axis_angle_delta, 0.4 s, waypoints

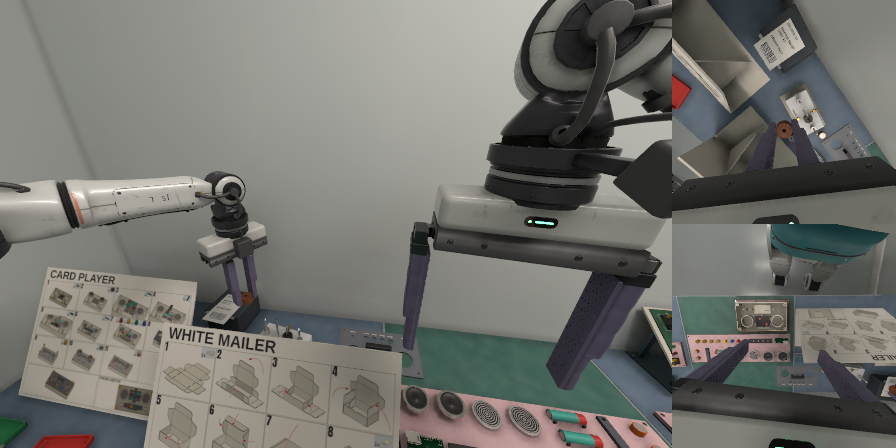R 368 -63 1179, 0 0 -100, 0 100 0, 128. L 519 366 1025, 1 0 -100, 93 -38 1, 28. Base. Camera 159 28 1390, 88 28 -38, 30 -95 0

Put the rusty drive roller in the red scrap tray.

right position: 0.0 0.0 0.1; rotation: -0.54 -0.84 0.05 0.1
left position: -7.3 5.5 3.7; rotation: 0.00 0.03 -1.00 18.0; gripper: 0.0
base: 0.0 0.0 0.0
